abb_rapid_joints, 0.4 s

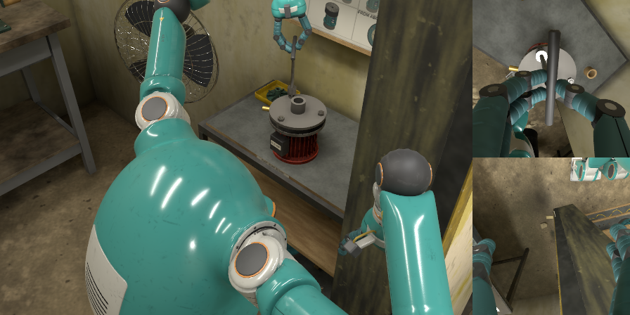R joints -46 97 115 134 -42 115 147, 182 -344 301, 0 0 -100, 0 100 0, 126, tips 0 -75 146, 12 74 147, -12 74 147. L joints 133 85 -87 87 -64 99 -6, 501 320 331, 12 -11 -99, 76 -63 16, 6, tips 0 12 145, 12 -11 147, -12 -11 146. Torso joints 439. Base. Camera -272 -660 1024, 38 64 -66, 85 -53 -3
T_ROB_R: MoveAbsJ [-46.0,97.0,114.9,133.8,-41.5,114.5,146.8], vmax, fine, tool0;
T_ROB_R: g_MoveTo 126.1;
T_ROB_R: Set_thumb [0.0,-74.9,145.6];
T_ROB_R: Set_index [11.5,73.6,146.7];
T_ROB_R: Set_middle [-11.5,73.6,146.7];
T_ROB_L: MoveAbsJ [132.7,84.6,-87.2,87.1,-64.3,98.6,-6.3], vmax, fine, tool0;
T_ROB_L: g_MoveTo 6.2;
T_ROB_L: Set_thumb [0.0,12.0,144.9];
T_ROB_L: Set_index [11.5,-11.3,146.6];
T_ROB_L: Set_middle [-11.5,-11.3,146.4];
Set_torso [439.5];
Set_base [0.0,0.0,0.0];

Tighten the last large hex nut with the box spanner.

T_ROB_R: MoveAbsJ [-45.9,97.0,115.1,133.7,-41.4,114.7,146.9], vmax, fine, tool0;
T_ROB_L: MoveAbsJ [138.9,74.6,-92.7,79.0,-66.0,99.7,23.3], vmax, fine, tool0;
T_ROB_L: g_MoveTo 0.0;
T_ROB_L: Set_thumb [0.0,-3.7,137.8];
T_ROB_L: Set_index [11.5,0.8,141.6];
T_ROB_L: Set_middle [-11.5,0.2,141.8];
Set_torso [438.7];
Set_base [-0.2,-0.1,0.0];
